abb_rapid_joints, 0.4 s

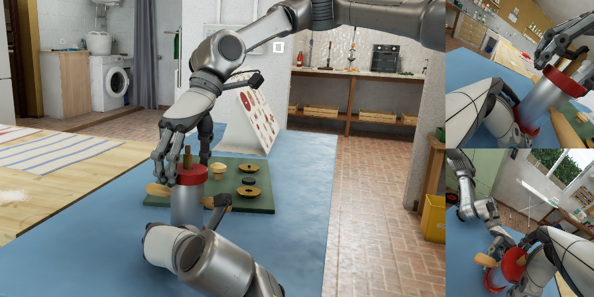R joints 86 66 -99 100 -64 32 150, 589 -140 144, 0 -1 -100, 43 91 -1, 86, tips 10 0 134, 26 102 135, 7 102 135, -11 45 69. L joints 30 24 -61 97 1 -24 117, 591 -122 26, -3 -92 -39, -100 1 4, 45, tips 12 -8 134, 17 -90 136, 7 -48 67, -11 -47 60. Torso joints 779. Base. Camera 395 511 381, 19 -94 -27, -98 -21 4
T_ROB_R: MoveAbsJ [86.3,65.7,-98.8,99.6,-64.2,31.6,150.2], vmax, fine, tool0;
T_ROB_R: g_MoveTo 85.6;
T_ROB_R: Set_thumb [10.4,0.3,133.7];
T_ROB_R: Set_index [26.0,102.1,135.4];
T_ROB_R: Set_middle [6.7,102.0,135.3];
T_ROB_R: Set_ring [-10.6,44.6,68.8];
T_ROB_L: MoveAbsJ [30.3,23.7,-61.5,97.3,1.0,-23.7,116.7], vmax, fine, tool0;
T_ROB_L: g_MoveTo 45.0;
T_ROB_L: Set_thumb [11.6,-8.0,133.9];
T_ROB_L: Set_index [16.6,-89.9,135.7];
T_ROB_L: Set_middle [6.7,-48.4,67.4];
T_ROB_L: Set_ring [-10.9,-47.0,60.1];
Set_torso [779.3];
Set_base [0.0,0.0,0.0];

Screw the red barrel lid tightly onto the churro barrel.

T_ROB_R: MoveAbsJ [76.4,58.8,-85.1,86.1,-50.3,58.3,104.8], vmax, fine, tool0;
T_ROB_R: g_MoveTo 85.0;
T_ROB_R: Set_thumb [10.7,-0.3,133.7];
T_ROB_R: Set_index [26.1,101.1,135.5];
T_ROB_R: Set_middle [6.7,102.2,135.2];
T_ROB_R: Set_ring [-10.6,43.2,70.9];
T_ROB_L: MoveAbsJ [30.3,23.7,-61.4,97.1,0.9,-23.6,116.7], vmax, fine, tool0;
T_ROB_L: g_MoveTo 30.1;
T_ROB_L: Set_thumb [14.6,-32.1,131.9];
T_ROB_L: Set_index [17.6,-68.2,132.6];
T_ROB_L: Set_middle [6.7,-48.3,67.7];
T_ROB_L: Set_ring [-10.9,-46.4,60.2];
Set_base [0.1,0.0,0.0];
